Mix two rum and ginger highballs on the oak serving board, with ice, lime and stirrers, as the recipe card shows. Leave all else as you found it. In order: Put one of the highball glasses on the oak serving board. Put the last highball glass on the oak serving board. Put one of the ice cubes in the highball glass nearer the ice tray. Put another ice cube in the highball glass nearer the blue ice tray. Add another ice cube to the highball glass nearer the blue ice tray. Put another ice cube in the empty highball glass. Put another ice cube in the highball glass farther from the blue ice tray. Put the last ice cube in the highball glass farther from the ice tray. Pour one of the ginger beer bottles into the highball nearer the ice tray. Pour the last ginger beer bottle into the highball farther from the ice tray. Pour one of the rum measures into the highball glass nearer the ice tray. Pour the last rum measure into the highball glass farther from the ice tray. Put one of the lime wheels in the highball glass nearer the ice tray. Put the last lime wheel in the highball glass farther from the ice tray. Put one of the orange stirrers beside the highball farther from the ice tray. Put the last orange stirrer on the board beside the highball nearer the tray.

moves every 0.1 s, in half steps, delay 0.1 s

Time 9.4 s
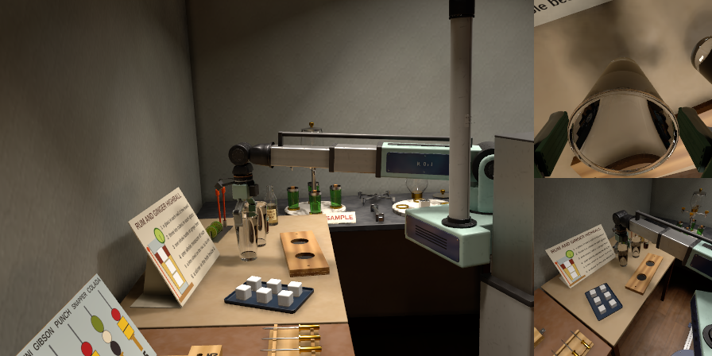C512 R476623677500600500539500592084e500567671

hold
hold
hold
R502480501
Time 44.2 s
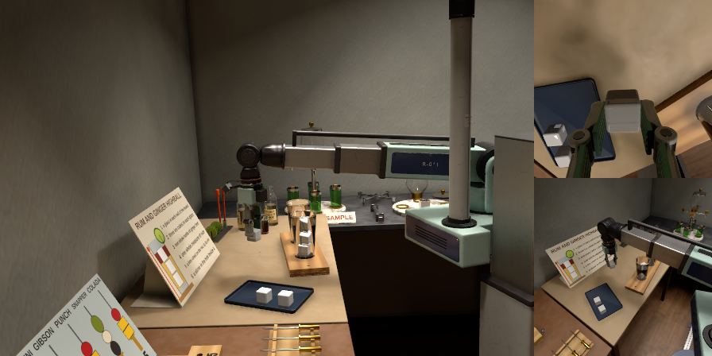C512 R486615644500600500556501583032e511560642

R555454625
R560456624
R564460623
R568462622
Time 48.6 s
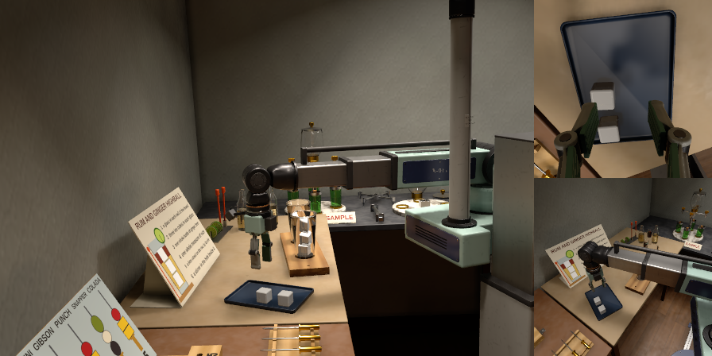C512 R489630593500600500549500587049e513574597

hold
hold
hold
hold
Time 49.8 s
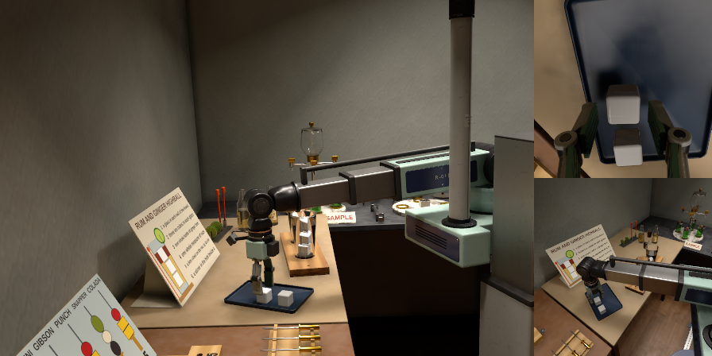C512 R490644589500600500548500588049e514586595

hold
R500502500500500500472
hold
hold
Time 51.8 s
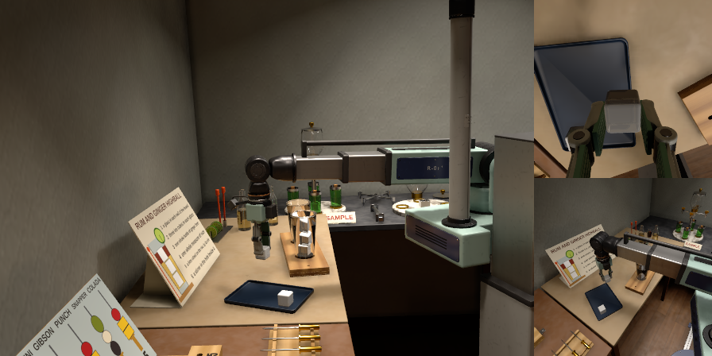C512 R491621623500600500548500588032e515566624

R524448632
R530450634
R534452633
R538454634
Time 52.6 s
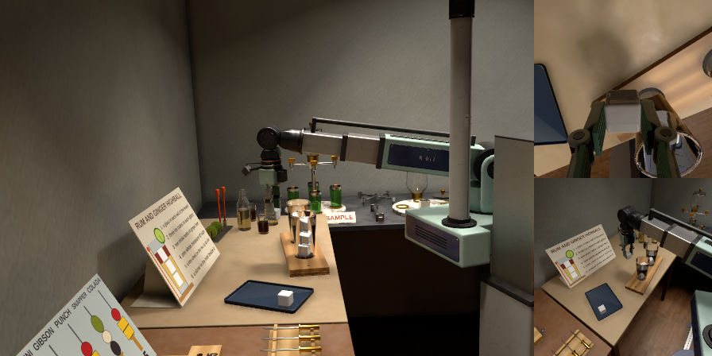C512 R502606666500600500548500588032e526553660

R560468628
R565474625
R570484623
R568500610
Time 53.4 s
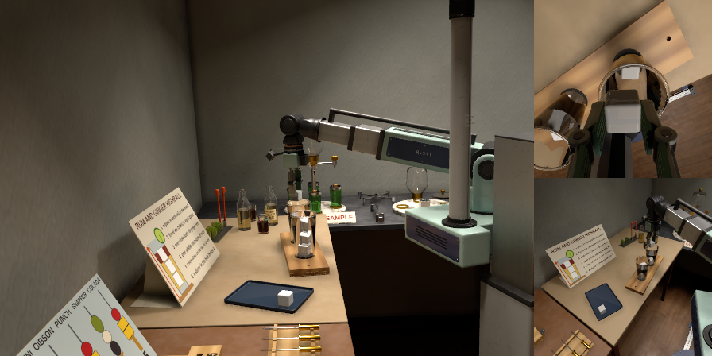C512 R520606697500600500548500588032e542555687

R503568503500500500510
R502546501500500500505
hold
hold
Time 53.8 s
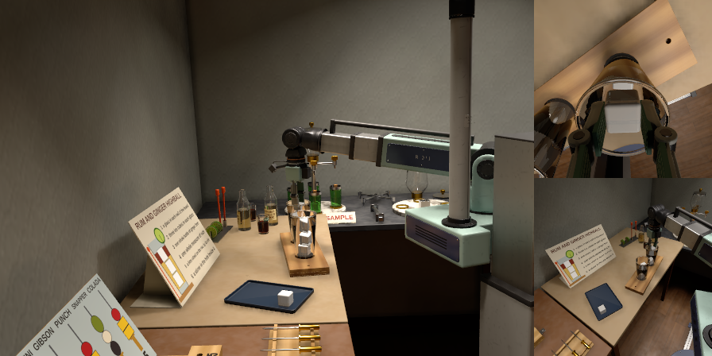C512 R520616698500600500548500588037e542562687

hold
hold
R500478500
R499458498
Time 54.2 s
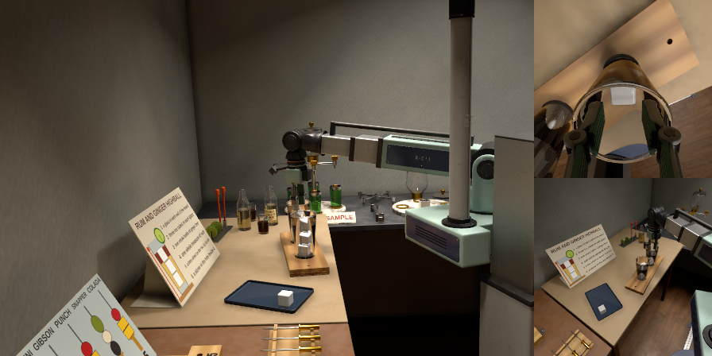C512 R520617698500600500548500588037e542562687

R498436485
R496430465
R491438431500498500500
R486454398
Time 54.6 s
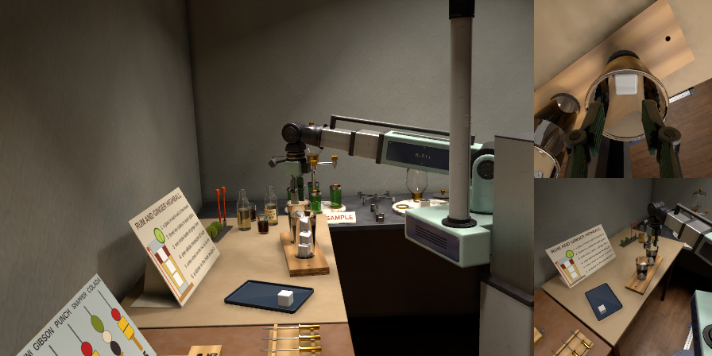C512 R520607695500600500548500588037e542554683

R483472374
R480486363500498500512
R481496359
R481504357
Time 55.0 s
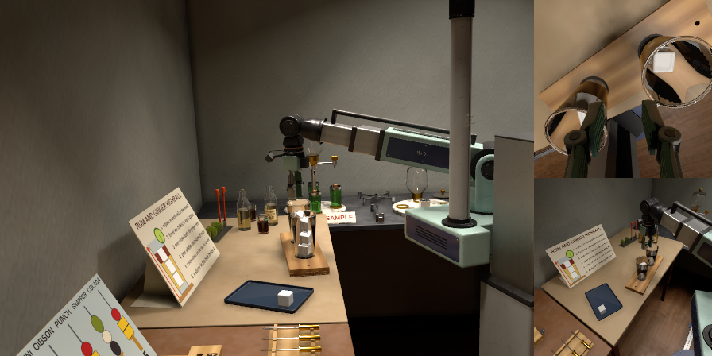C512 R516603673500600501547499588049e540551665

R481512357498498499500
R481518359
R480524361
R480528361499498502500
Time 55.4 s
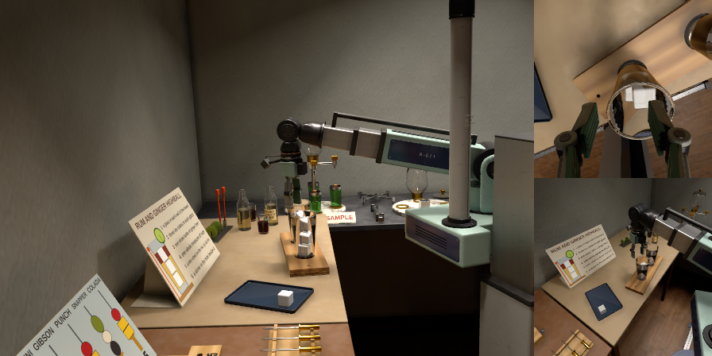C512 R514604653500600500546499589049e537553646

R480532361
R480536361498498499500
R482540363498498499500
R482542363
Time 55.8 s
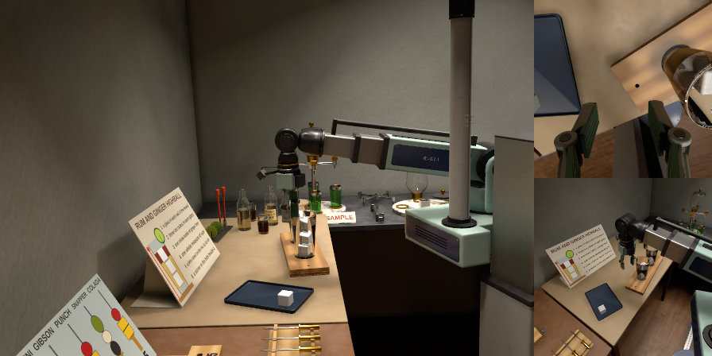C512 R511610630500600501546499589049e535557628

R481546365
R481550365498496499500
R481554367
R482558370
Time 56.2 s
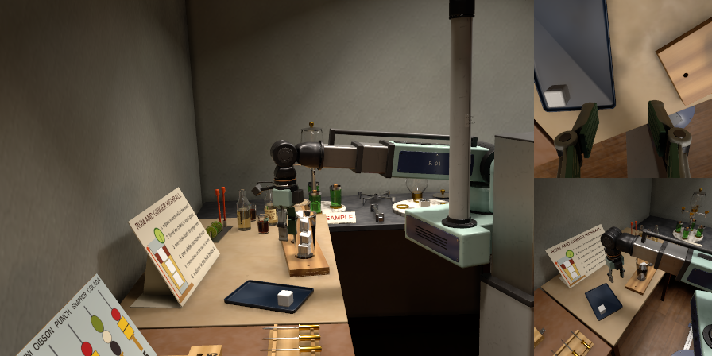C512 R507617609500600500544499590049e531564610

R483560374499498502500
R484562383
R488558405
R491548431
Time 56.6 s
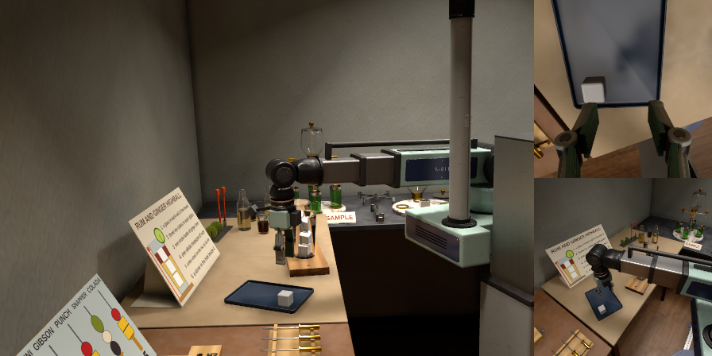C512 R504628587500600501543499590049e529572594

R495532459
hold
hold
hold
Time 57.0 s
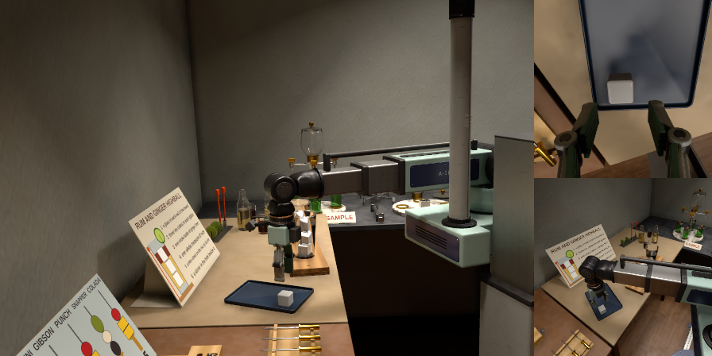C512 R504632582500600500543500590049e528575589

hold
R498514499500502500500
R499530498500504500500
R499552498500506500500
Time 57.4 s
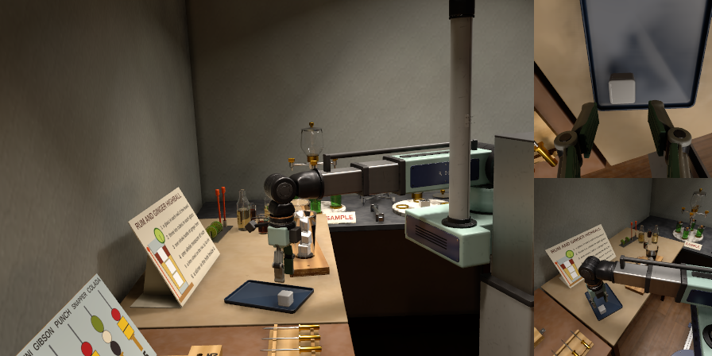C512 R504633582500600500544500590049e528577589

R501566498500506500500
R500564500500506500500
R500554500
R500534500
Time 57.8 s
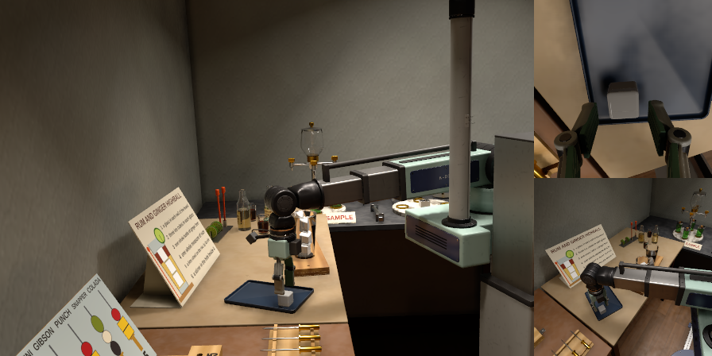C512 R504643582500600500547500588049e528585589

hold
hold
R500502500500500500472
hold
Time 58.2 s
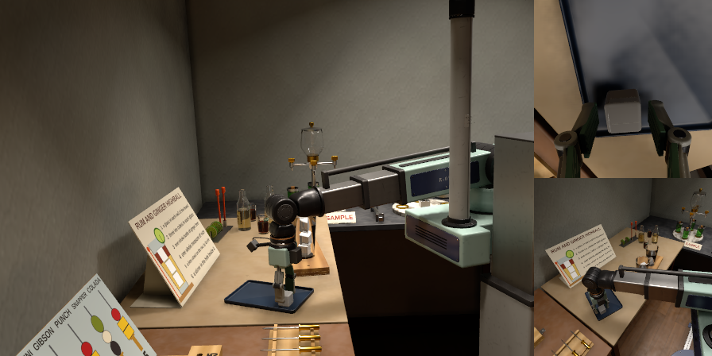C512 R504646582500600500547500588049e528587589

hold
hold
hold
hold
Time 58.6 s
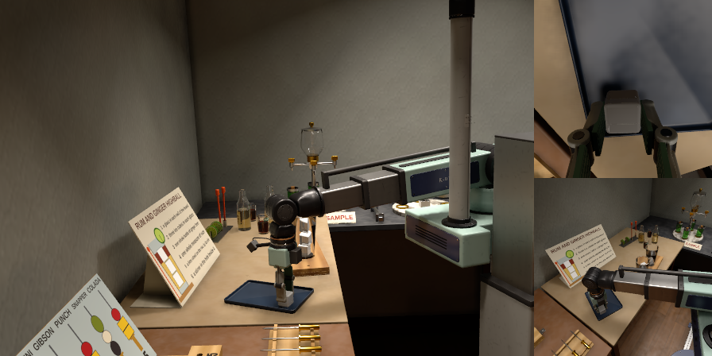C512 R504646582500600500547500588032e528587589

hold
hold
R499478504
R497454512
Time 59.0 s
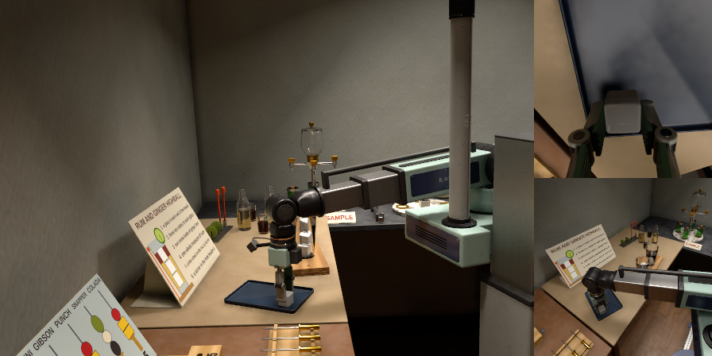C512 R504646582500600500547500588032e528586589

R493428538
R489414566
R485408594
R484410610
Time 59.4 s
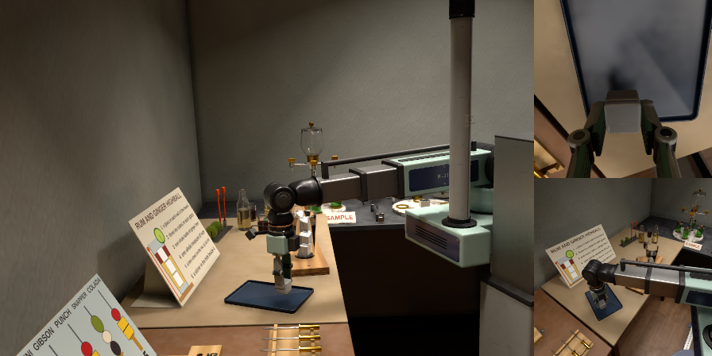C512 R502635588500600500547500588032e526576596

R487416621
R490420626
R495426632
R499432633
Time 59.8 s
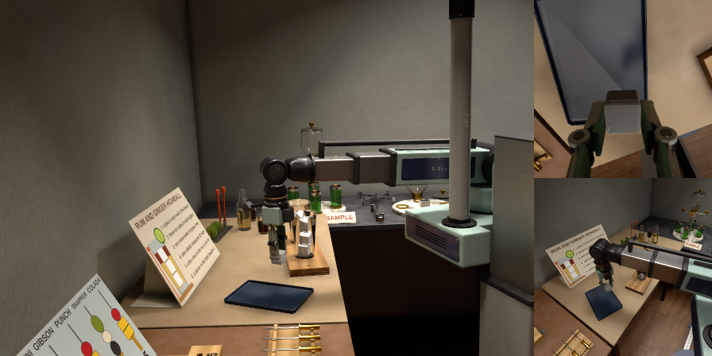C512 R500621607500600500547500588032e525565613

R504436637
R508440638
R511444639
R515448640
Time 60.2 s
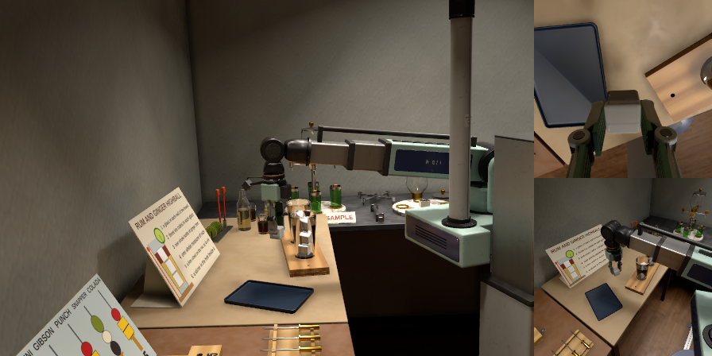C512 R501611629500600500547500588032e526556632

R519452641
R525458643
R529462644
R533468643
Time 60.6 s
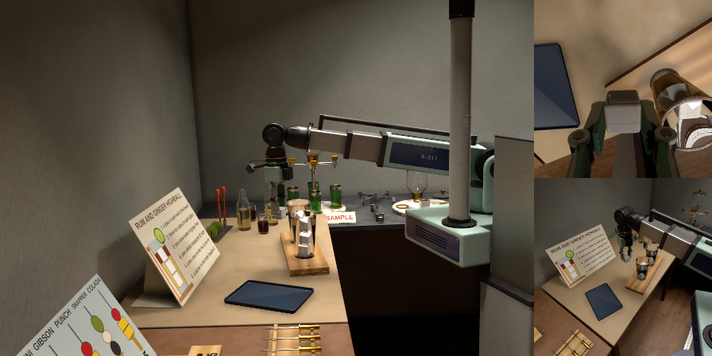C512 R505602655500600500547500588032e529550651

R537474644
R543482644
R550490642
R553502639
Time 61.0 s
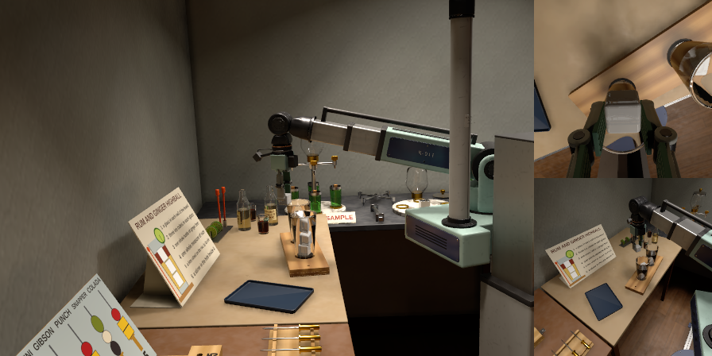C512 R511599678500600500547500588032e534547670

R555518626
R551538609
R537564573
R522582540
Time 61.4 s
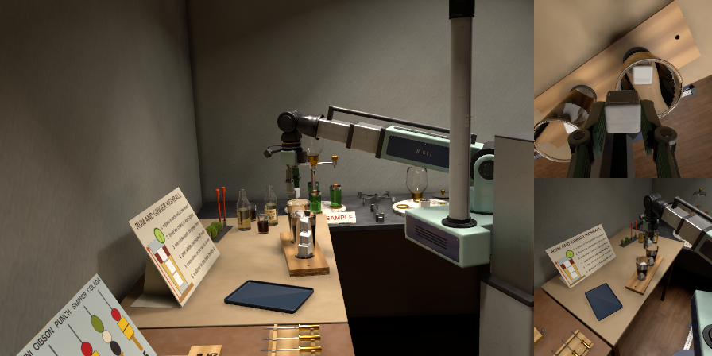C512 R518602695500600500547500588032e541552685

R508584515
R503572505500500500510
R502546501500500500505
R500524500
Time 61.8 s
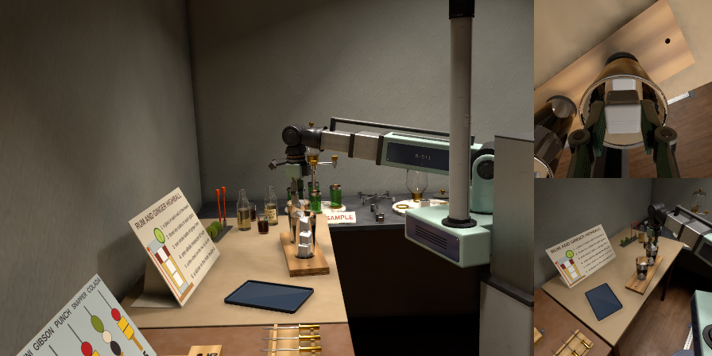C512 R520615698500600500547500588032e542562687

hold
hold
hold
hold
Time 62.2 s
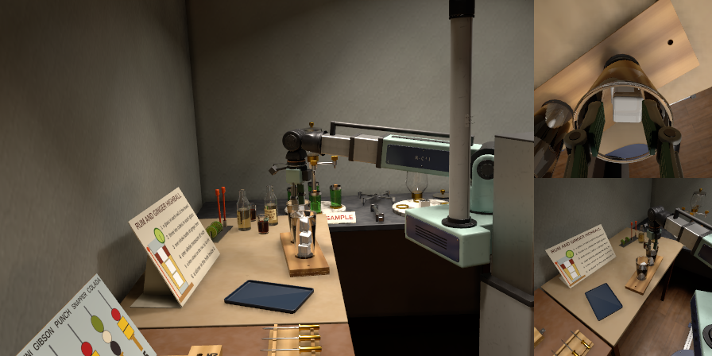C512 R520617698500600500547500588037e543563687

R500478500
R499454502
R488436511503504503500
R476436524508512507500
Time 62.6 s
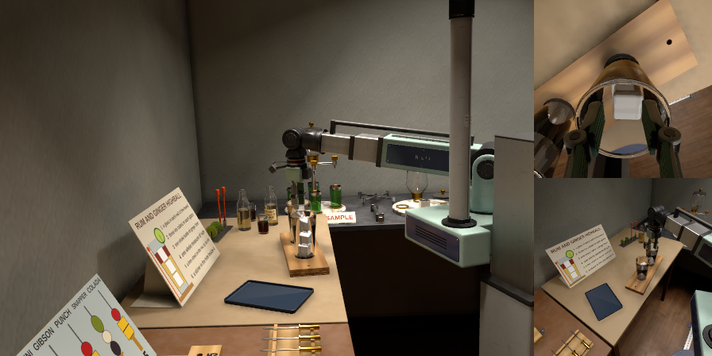C512 R520613698500600500547500588037e542558687

R457454541518520511500
R442476556525528516540
R431496563528532519540
R428508568529536521540
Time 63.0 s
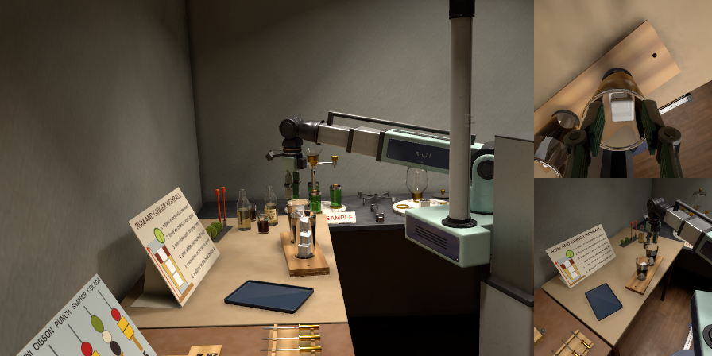C512 R512606706493599512559494581040e538554688

R427516570531536522538
R427522570531536522500
R427526570531536522500
R430528569531536522500
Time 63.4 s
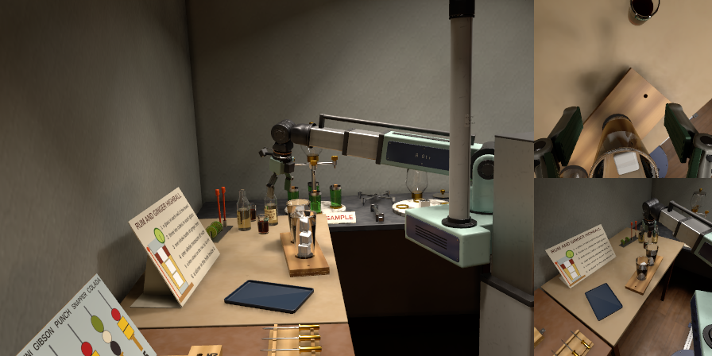C512 R502609716487595528573490568078e530559689

R430530569531538522500
R430532567531536522500
R430534567533536522500
R432534568533536522500
